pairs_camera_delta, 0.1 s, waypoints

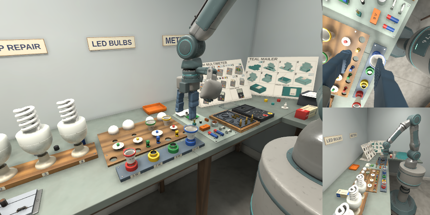R 118 30 611, 7 94 34, 57 24 -79, 61. Base. Camera 385, -6 -93 -37

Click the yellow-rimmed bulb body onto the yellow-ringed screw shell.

position x=-37 y=-5 z=+88 rotation rx=+0.0 ry=-14.6 rz=-4.8 grip=-9 | base forward=+0 left=+0 turn_left=+0.0
